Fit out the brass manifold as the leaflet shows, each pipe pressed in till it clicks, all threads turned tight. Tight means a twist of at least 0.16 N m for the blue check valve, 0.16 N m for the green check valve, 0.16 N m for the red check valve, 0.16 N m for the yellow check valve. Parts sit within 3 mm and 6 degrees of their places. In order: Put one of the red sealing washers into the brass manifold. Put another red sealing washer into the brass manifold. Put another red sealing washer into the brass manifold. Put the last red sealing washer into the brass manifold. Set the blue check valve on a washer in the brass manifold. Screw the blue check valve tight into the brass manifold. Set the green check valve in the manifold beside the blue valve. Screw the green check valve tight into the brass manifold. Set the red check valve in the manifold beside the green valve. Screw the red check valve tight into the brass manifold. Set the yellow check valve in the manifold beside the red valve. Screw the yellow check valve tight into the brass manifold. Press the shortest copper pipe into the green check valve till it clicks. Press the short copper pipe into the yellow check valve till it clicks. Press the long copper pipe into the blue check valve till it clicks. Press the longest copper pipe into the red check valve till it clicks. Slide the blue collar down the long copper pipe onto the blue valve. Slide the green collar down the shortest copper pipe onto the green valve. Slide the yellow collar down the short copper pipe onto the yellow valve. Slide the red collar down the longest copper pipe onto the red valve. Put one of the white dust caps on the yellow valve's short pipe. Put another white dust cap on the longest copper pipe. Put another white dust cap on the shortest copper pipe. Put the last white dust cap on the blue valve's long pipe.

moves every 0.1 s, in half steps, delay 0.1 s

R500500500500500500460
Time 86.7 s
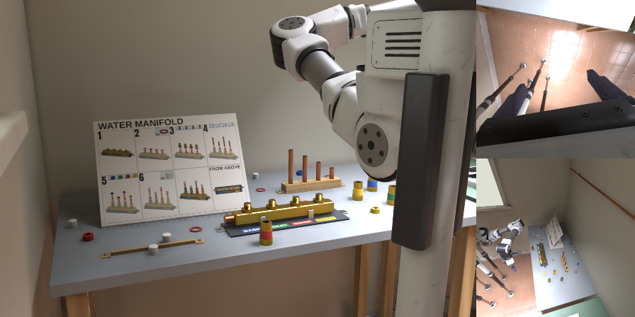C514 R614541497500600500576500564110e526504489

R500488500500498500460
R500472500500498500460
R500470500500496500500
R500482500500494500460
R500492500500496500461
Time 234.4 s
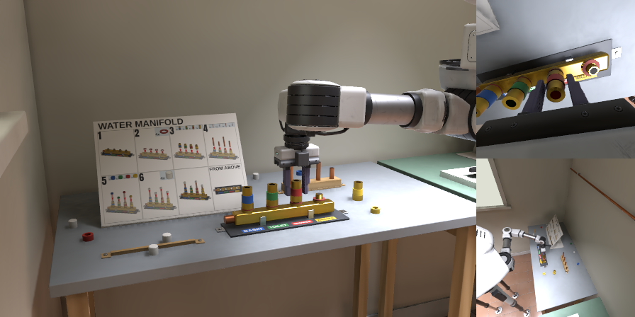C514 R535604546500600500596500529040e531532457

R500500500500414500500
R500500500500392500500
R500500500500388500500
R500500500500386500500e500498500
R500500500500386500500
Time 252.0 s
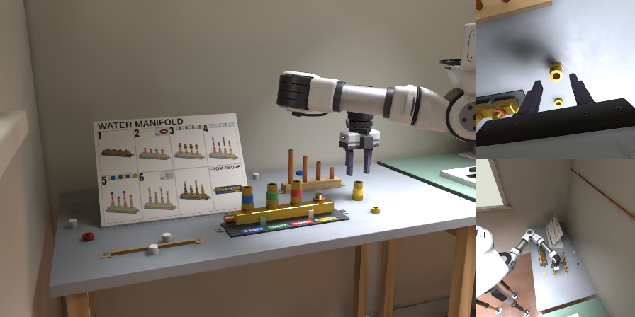C514 R587604586500600500594500534050e532531515

R503544499
R501540498
R500536500
R500532500
R500528500
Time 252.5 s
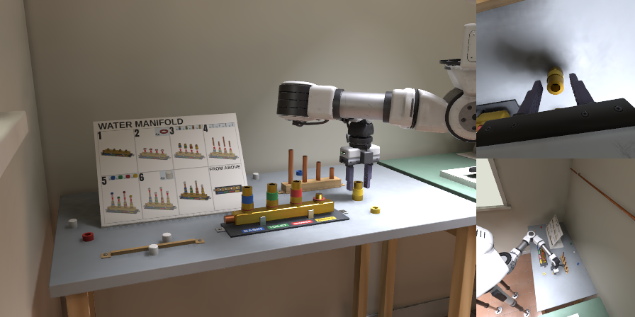C514 R588615585500600500594500534050e532538517

R500518500
hold
hold
R500500500
R500500500501500498460
R500500500500500500460
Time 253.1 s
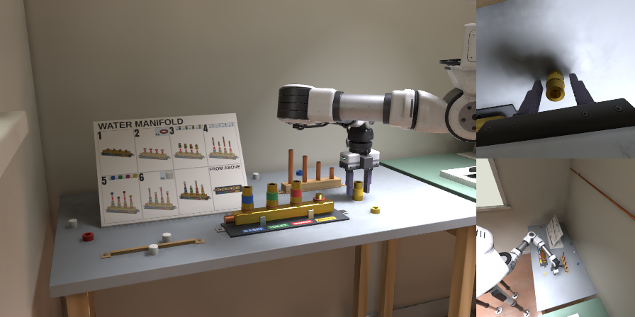C514 R588618585500600500594500534050e532539517

R500500500500500500460
hold
hold
R500500500500500500460
hold
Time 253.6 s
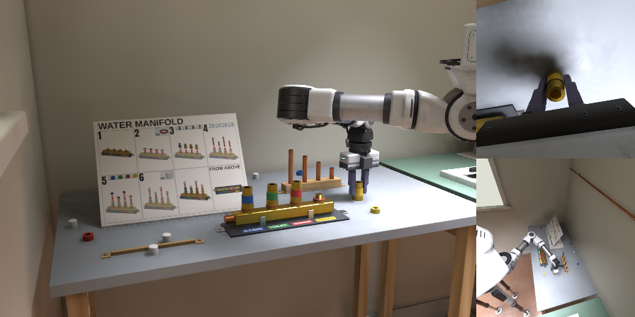C514 R588618585500600500594500534030e532539517

hold
R500496500
R497472496
R493448492500494500500
R488448489500460500500
R485462486500424500500
R482476482500404500500
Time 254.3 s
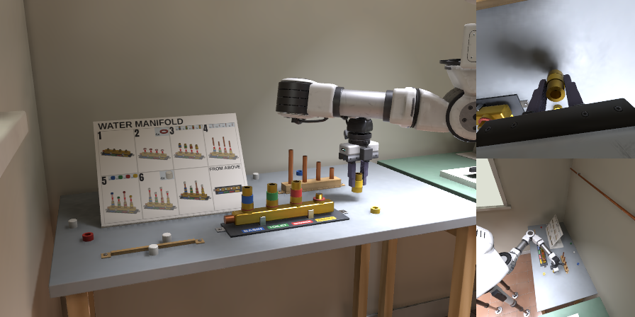C514 R586609584500600500585500552030e531533513

R480482481500400500500e492492471
R480484481498398499500e493496474
R481486479498398499500
R480488478500398500500
R478490477500400500500
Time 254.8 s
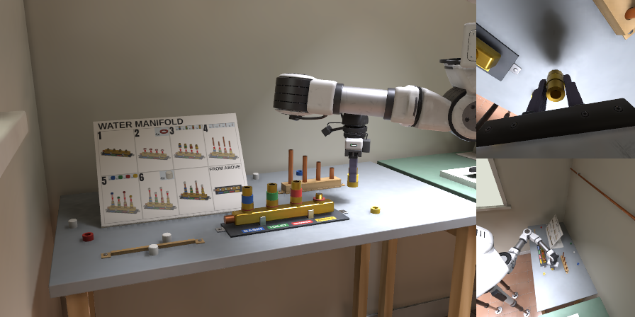C514 R581604578500600500510500599030e529531505

R477490479500400500500
R477490479500398500500
R478490477500398500500
R478492477500398500500
R480492478500398500500e497494467
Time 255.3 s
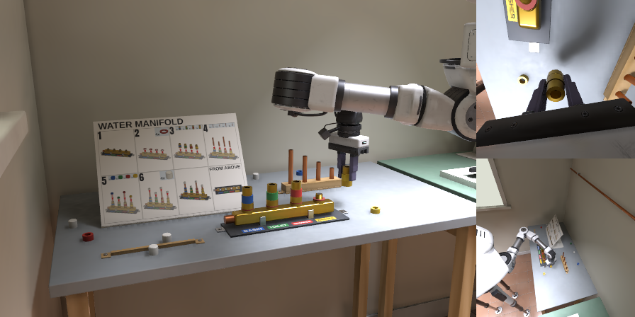C514 R575602573500600500427500568030e528527496

R480490478500400500500
R480490478500400500500
R477490479500398500500
R477490479500398500500
R480490478500398500500
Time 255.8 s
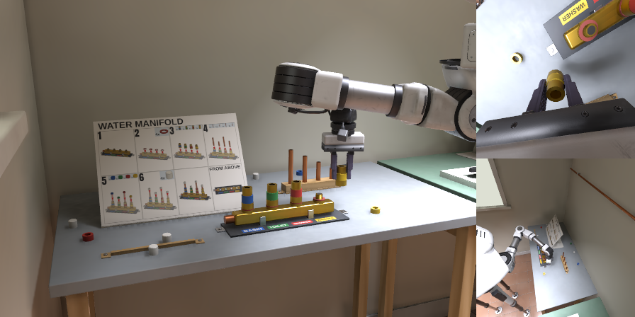C514 R569600567500600500402500482030e528524487

R480490478500398500500
R478490477500398500500
R478490477500400500500
R477490479500400500500e505488469
R477490479500398500500e505488469
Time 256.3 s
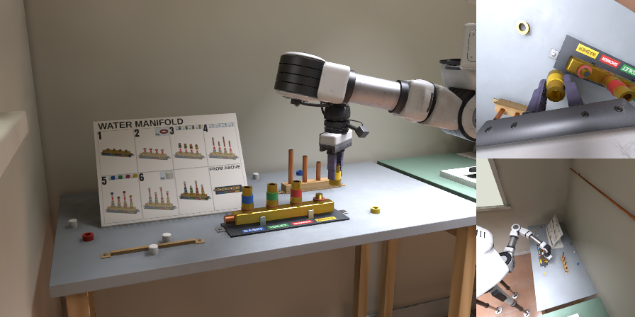C514 R564597561500600500456500410030e529519479

R480492478498398499500e506484471
R480492478498400499500e508474471
R480492478500402500500e510476471
R482492482500416500500
R487494486500438500500
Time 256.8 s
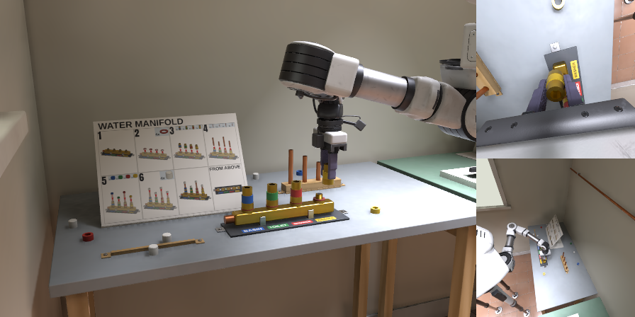C514 R558595555500600500544500410030e531514471

R492496494500466500500
R498498499500488500500
R500498500500498500500
hold
hold
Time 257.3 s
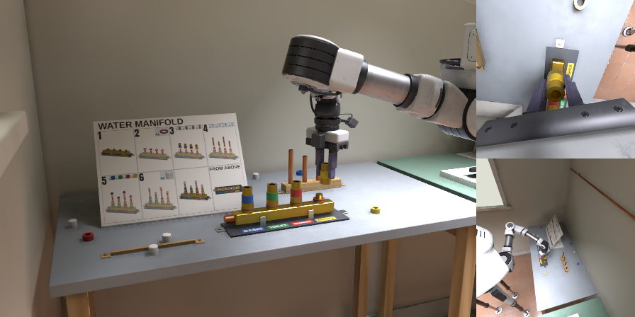C514 R557594554500600500562500422030e532513470

R500500500
R493508496
R480520487
R474526485
R481528488
R489522495
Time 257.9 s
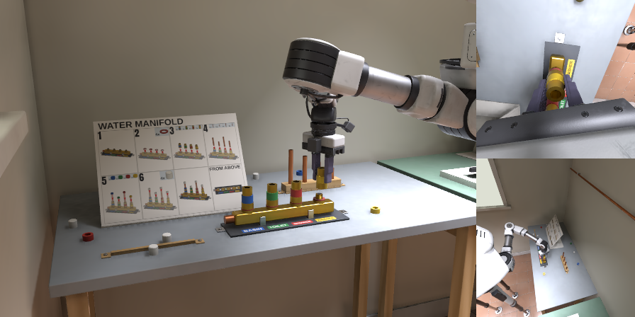C514 R553598552500600500562500422030e531515467

R496516498
R500512500
R500512500
R500510500
hold
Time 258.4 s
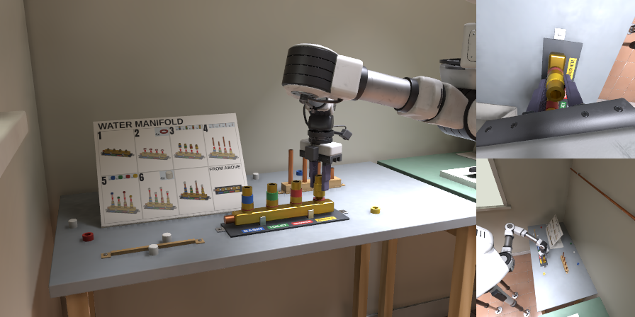C514 R552603551500600500562500422030e531517468

hold
R500504500500544500500
R500504500500590500500
R500504500500610500500
R500504500500612500500
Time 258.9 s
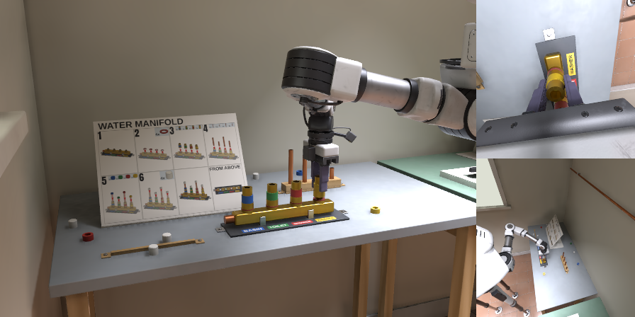C514 R552603552500600500516500401030e530518467

R500504500500612500500
R502504501500612500500
R502504501500614500500
R502504501500614500500
R502504501500612500500
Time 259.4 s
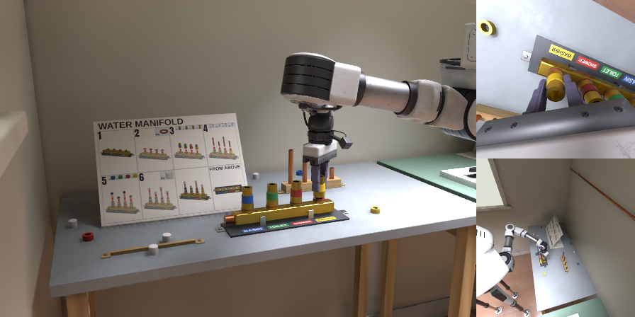C514 R552603552500600500424500435030e530521467

R500504500500612500500e497518496
R500504500500614500500
R501504498500614500500
R501504498500612500500
R501504498500612500500
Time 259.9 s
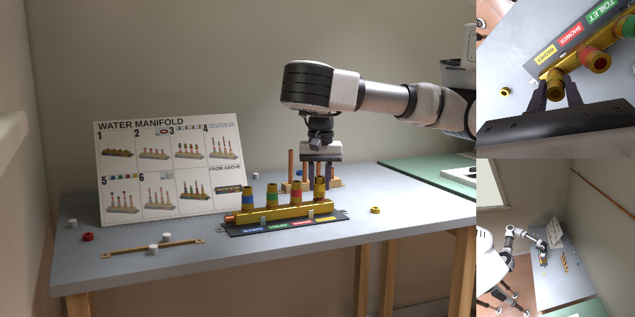C514 R552603552500600500405500530030e529524466

R501504498500612500500
R501504498500614500500
R501504498500614500500
R501504498500612500500
R501504498500612500500
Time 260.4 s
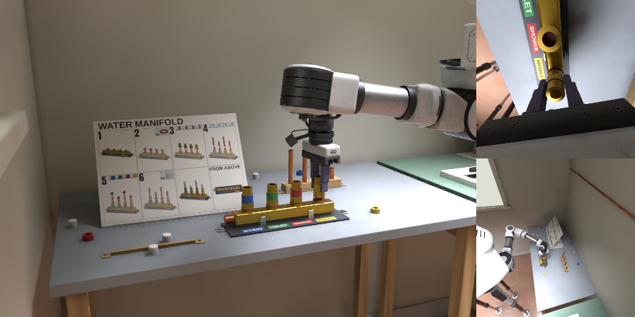C514 R552603552500600500475500597030e529526466

R501504498500614500500
R501504498500614500500
R499504497500612500500
R498504499500612500500
R498504499500612500500
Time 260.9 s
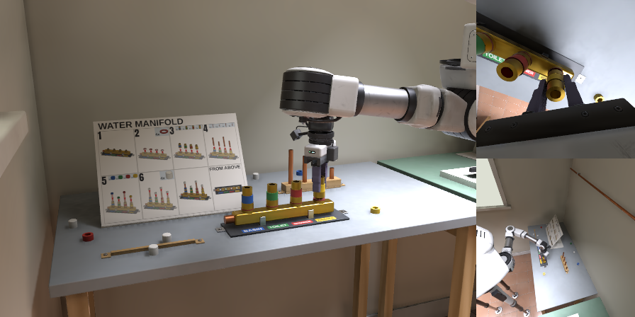C514 R552603551500600500570500572030e529527466

R498504499500614500500
R498504499500606500500
R498502499500568500500
hold
hold
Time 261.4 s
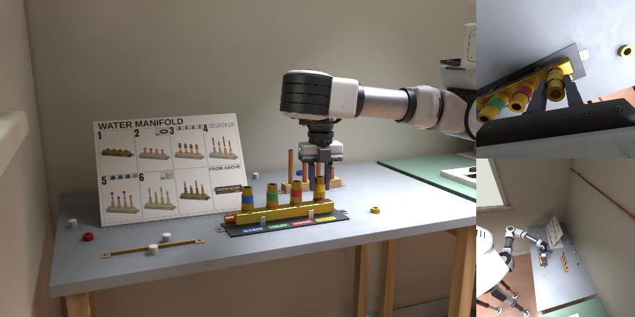C514 R552603551500600500600500509030e529528466

hold
R498504499500500500510
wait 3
R500502500
hold
R502498501500476500500e498506495
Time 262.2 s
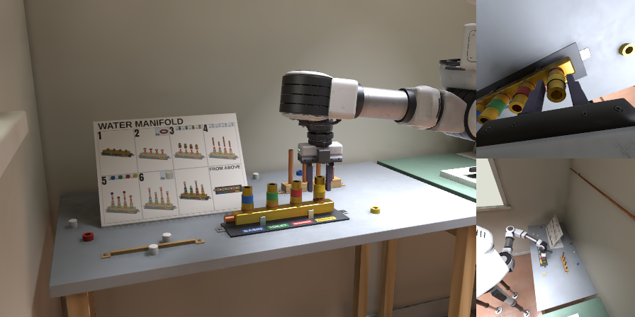C514 R552603551500600500600500509040e529528465

R500500500500432500500
R500500500500400500500
R500500500500390500500
R502500501500388500500
R500500500500388500500
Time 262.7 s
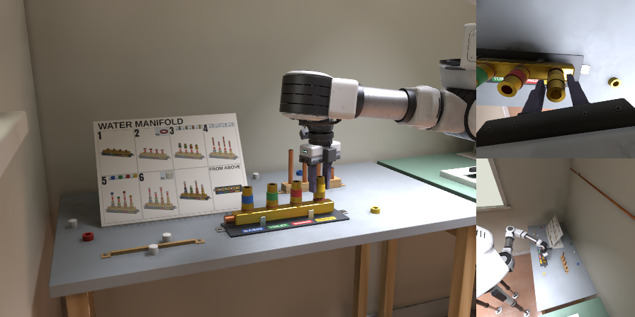C514 R552603551500600500568500573040e529527466

R500500500500388500500
R500500500501386498500
R500500500501386498500e501500498
R500500500500388500500
R500500500500388500500
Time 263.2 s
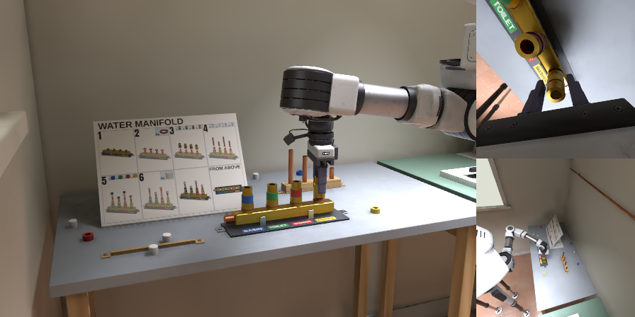C514 R552603551500600500472500596040e529526466

R500500500500388500500
R500500500500386500500
R500500500500388500500e500498500
R500500500500388500500
R500500500500388500500
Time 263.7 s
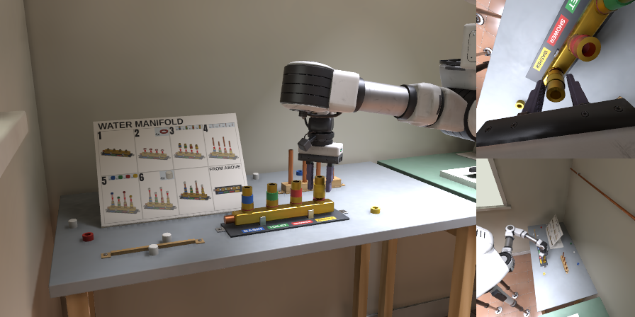C514 R552603552500600500403500526040e529524466

R500500500500386500500
R500498500500386500500
R500498500500388500500
R500500500500388500500
R500500500500388500500
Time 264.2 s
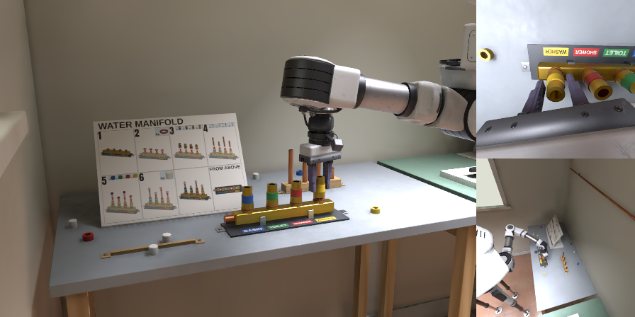C514 R552603552500600500421500438040e530522467

R500500500500388500500e500498500
R500500500500388500500
R500500500500386500500
R500500500500386500500
R500500500500388500500
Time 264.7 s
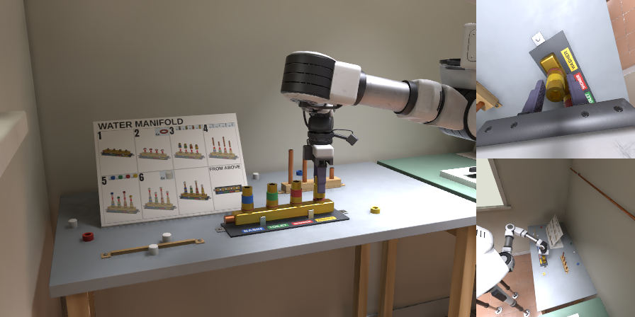C514 R552603551500600500523500403040e530519467

R500500500500412500500
R500500500500456500500
hold
hold
R500500500500500500460
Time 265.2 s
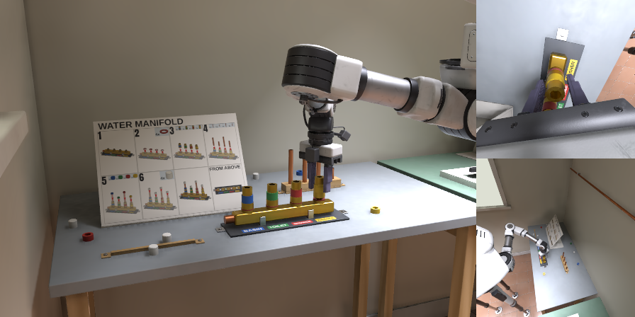C514 R552603551500600500567500426040e531517468

hold
hold
hold
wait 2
R500500500500508500500
R500500500500546500500
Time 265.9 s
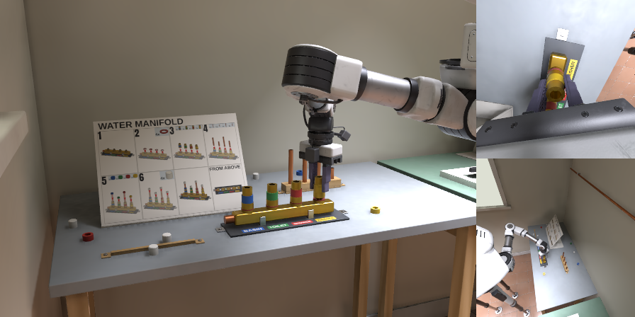C514 R552603551500600500567500426030e531517468

R500500500500588500500
R500500500500608500500
R500500500500612500500
R500500500500614500500
R500500500500614500500
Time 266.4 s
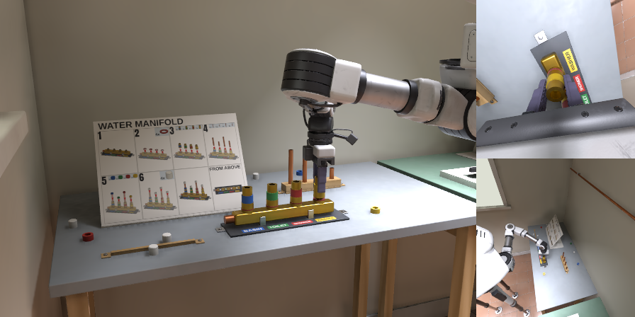C514 R552603552500600500501500400030e530519467

R500500500500612500500
R500500500500612500500
R501500498500612500500e497516492
R501500498500612500500
R501500498500614500500
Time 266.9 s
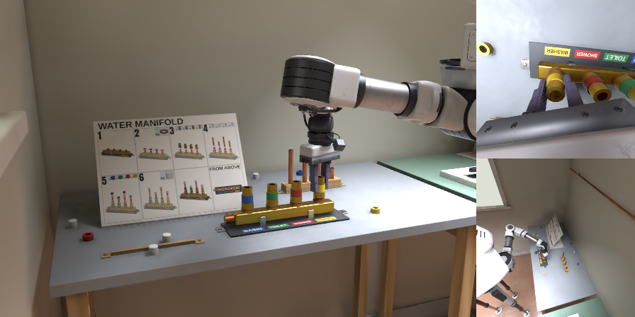C514 R552603552500600500415500448030e530522467

R500500500500614500500
R500500500500612500500
R500500500500612500500
R500500500500614500500
R500500500500614500500
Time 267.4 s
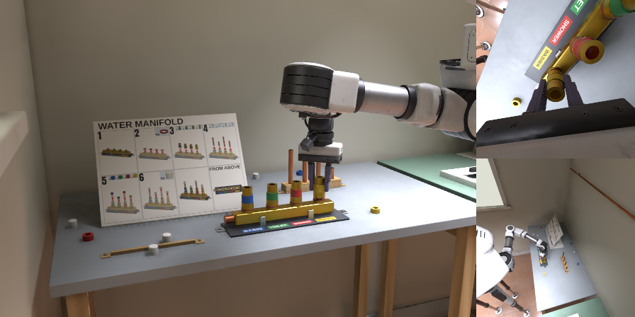C514 R552603552500600500417500556030e529525466

R500500500500612500500
R500500500500612500500
R500500500500614500500
R500500500500614500500
R500500500500612500500
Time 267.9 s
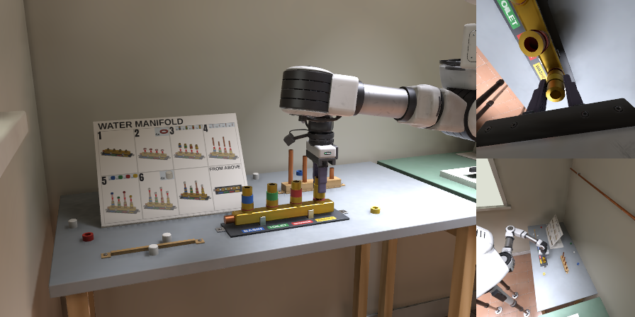C514 R552603552500600500505500600030e529527466

R500500500500612500500
R500500500500614500500
R500500500500614500500
R500498500500612500500
R500498500500604500500
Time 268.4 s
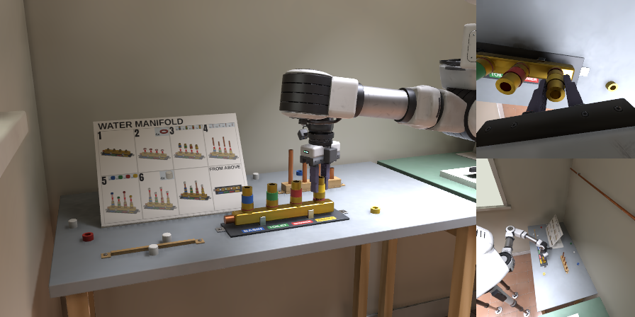C514 R552603551500600500588500547030e529528466

R500498500500568500500
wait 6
R500496500
hold
hold
R500496500500500500510
hold
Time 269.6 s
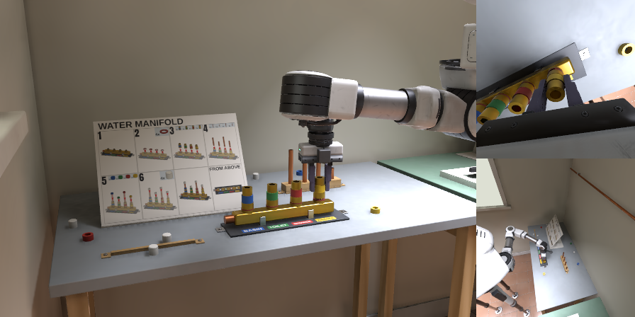C514 R552603551500600500600500509030e529528466

hold
hold
hold
hold
R500502500500476500500
R501500498500432500500e499508497
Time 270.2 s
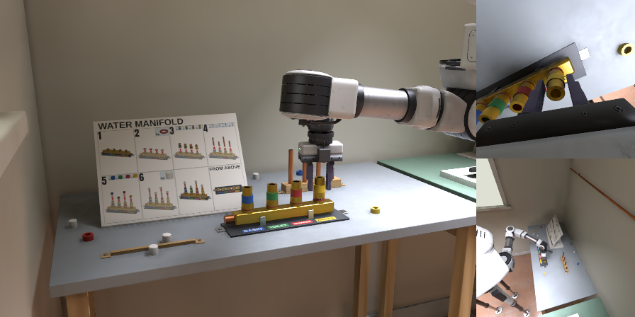C514 R552603552500600500599500510040e529528466

R500500500500400500500
R500500500500390500500
R500500500500388500500
R500500500500386500500
R500500500500386500500
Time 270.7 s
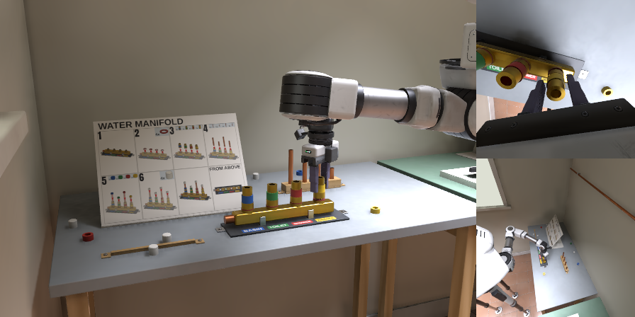C514 R552603551500600500552500585040e529527466

R500500500501388498500
R500500500501388498500
R500500500500388500500
R500500500500388500500
R500500500500388500500
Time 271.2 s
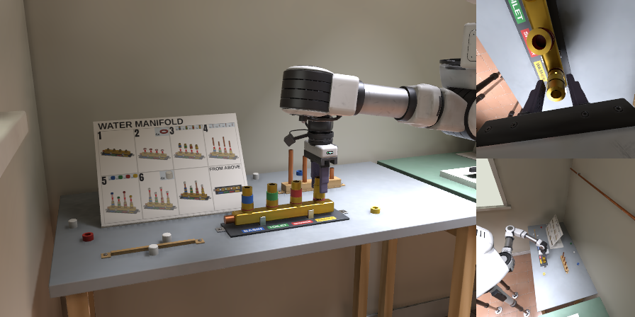C514 R552603551500600500454500589040e529525466

R500500500500386500500e501498503
R500500500500386500500
R500500500500388500500
R500500500500388500500
R500500500500388500500
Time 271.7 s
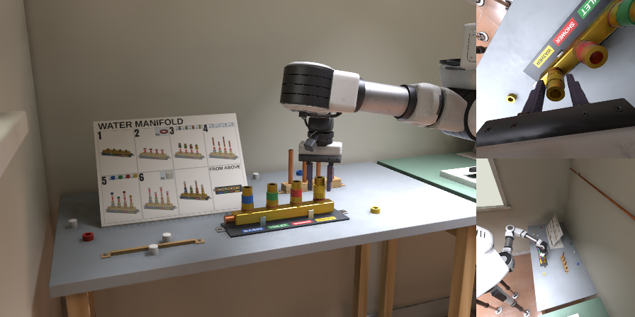C514 R552603551500600500400500506040e530523466

R500500500500388500500
R500500500500386500500
R500500500500386500500e500498500
R500500500500388500500
R500500500500388500500
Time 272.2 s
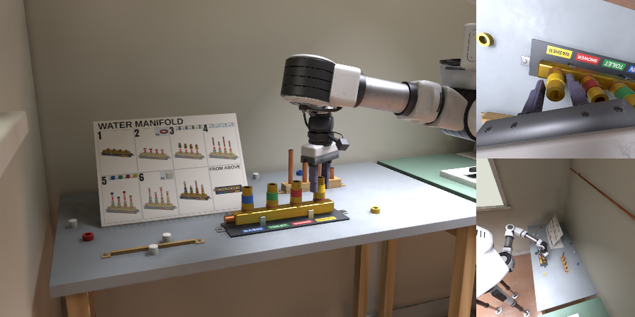C514 R552603551500600500444500417040e530521467

R500500500500388500500
R500500500500388500500
R500500500500388500500
R500500500500386500500
R500500500500412500500
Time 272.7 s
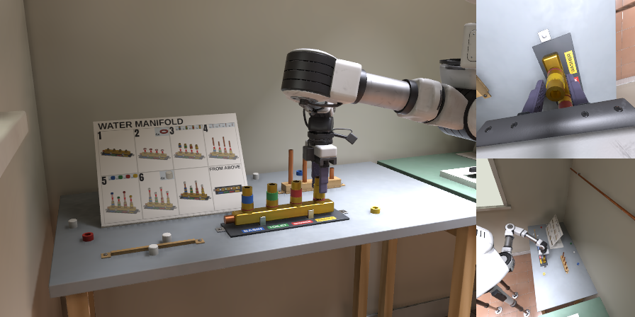C514 R552603551500600500542500409040e531518468

R500500500500456500500
hold
hold
hold
R500500500500500500500
R500500500500500500460
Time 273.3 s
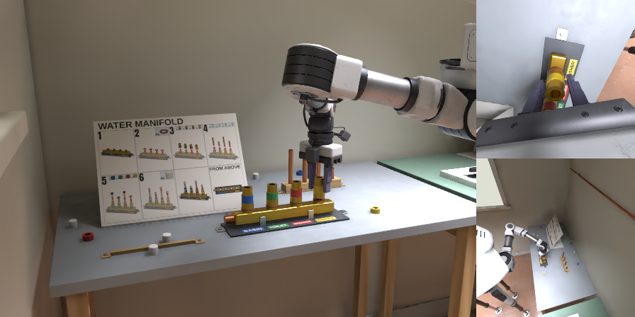C514 R552603551500600500567500426040e531517468

hold
hold
hold
hold
hold
R500500500500524500500
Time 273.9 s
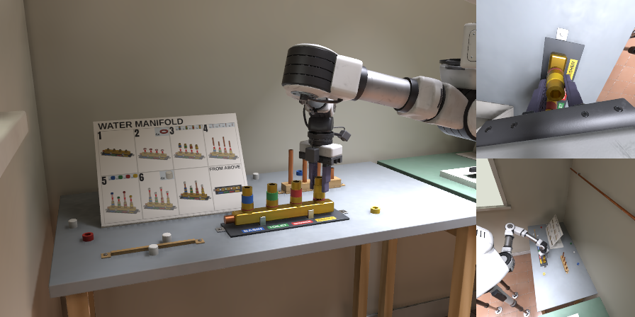C514 R552603551500600500567500425030e531517468

R500500500500568500500
R500500500500600500500
R500500500500612500500
R501500498500612500500
R501500498500612500500
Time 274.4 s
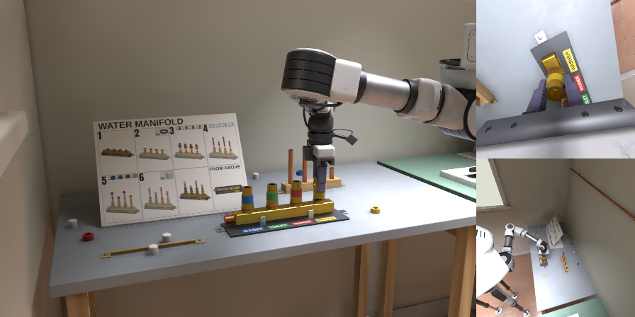C514 R552603552500600500500500400030e530519467

R501500498500612500500e497518496
R501500498500614500500
R501500498500614500500
R501500498500612500500
R501500498500612500500
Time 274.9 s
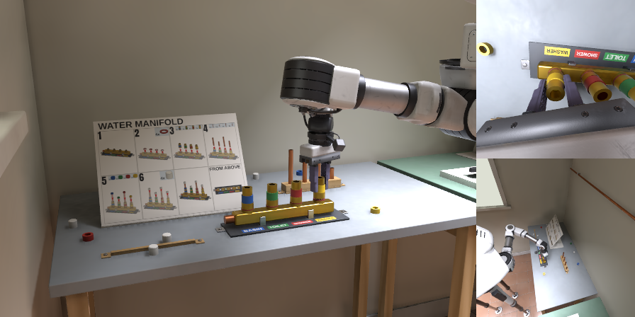C514 R552603552500600500409500458030e530523467

R501500498500614500500
R501500498500614500500
R501500498500612500500
R499500497500612500500
R499500497500612500500
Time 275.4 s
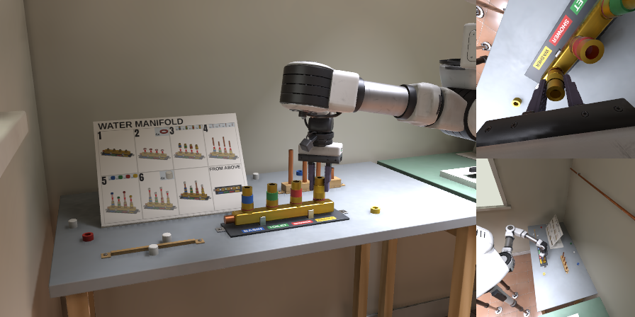C514 R552603552500600500412500547030e529524466

R499500497500612500500
R499500497500614500500
R498500499500614500500
R498500499500612500500
R498500499500612500500
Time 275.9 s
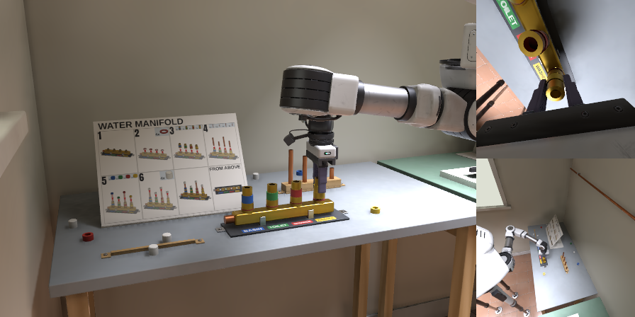C514 R552603552500600500505500600030e529526466

R498500499500612500500
R498500499500612500500
R498500499500614500500e499512497
R500500500500614500500
R500500500500612500500
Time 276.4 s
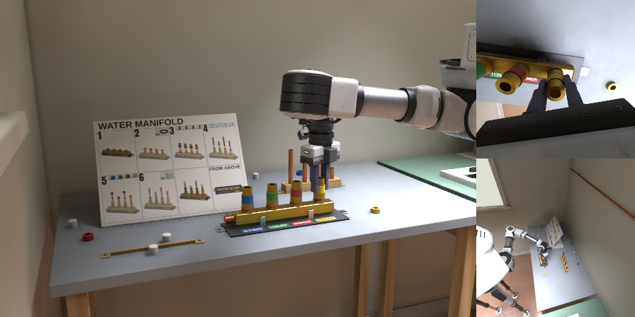C514 R552604551500600500588500547030e529528466

R500500500500588500500
R500500500500544500500
R500500500500512500500
hold
hold
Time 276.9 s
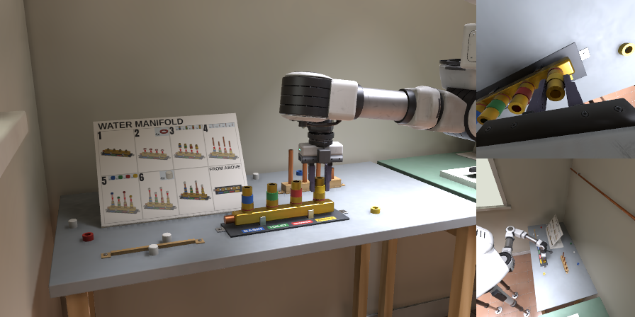C514 R552604551500600500600500509030e529529466

hold
hold
hold
hold
R500502500500500500510
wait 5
R500498500500476500500
R500500500500432500500
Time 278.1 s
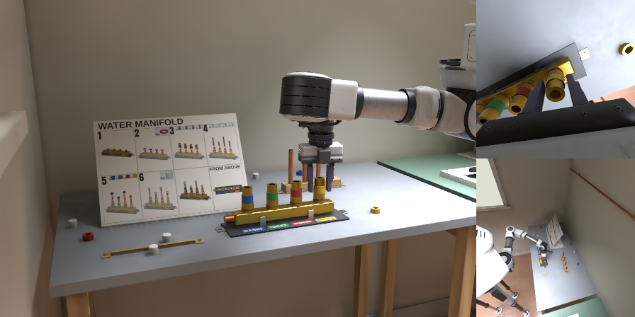C514 R552604551500600500600500509040e529529466

R500500500500400500500
R500500500500388500500
R500500500500388500500e500498500
R500500500500388500500
R500500500500386500500
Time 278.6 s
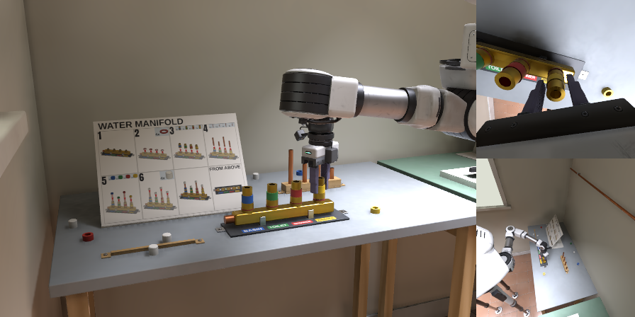C514 R552604551500600500552500585040e529527466

R500500500500386500500
R500500500501388498500
R500500500501388498500e501502498
R500500500500388500500
R500500500500388500500
